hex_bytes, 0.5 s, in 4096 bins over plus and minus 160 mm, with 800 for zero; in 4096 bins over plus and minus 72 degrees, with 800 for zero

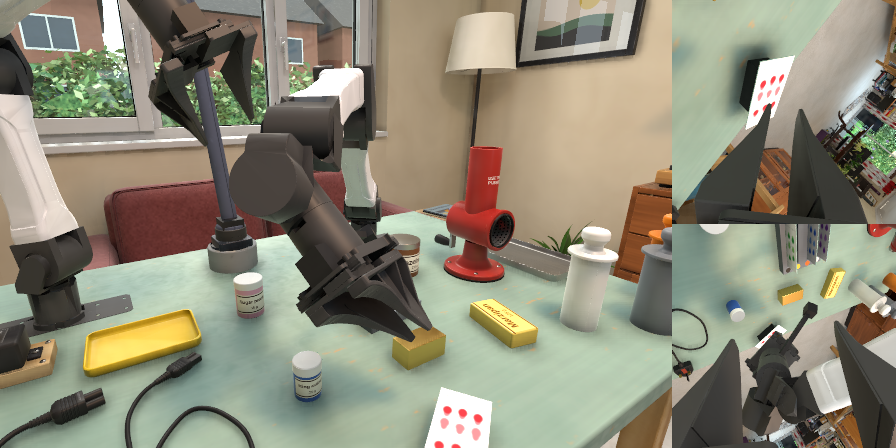R -151 17 522, 54 84 -3, 67 -40 62, 75. L 79 213 336, 58 69 -43, 67 -71 -22, 20. Camera 1072, 0 29 96, 100 1 0

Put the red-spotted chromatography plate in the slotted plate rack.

8008008008008008000006907528C175A7D78E0BA6
